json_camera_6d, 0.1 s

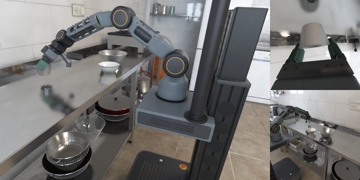R -496 -137 942, -71 70 13, 24 40 -88, 73. Camera 1031, 6 -92 -39
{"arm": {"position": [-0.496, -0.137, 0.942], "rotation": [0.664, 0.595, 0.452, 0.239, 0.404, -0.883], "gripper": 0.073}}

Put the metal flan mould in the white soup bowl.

{"arm": {"position": [-0.453, -0.165, 0.962], "rotation": [0.683, 0.611, 0.400, 0.163, 0.407, -0.899], "gripper": 0.062}}
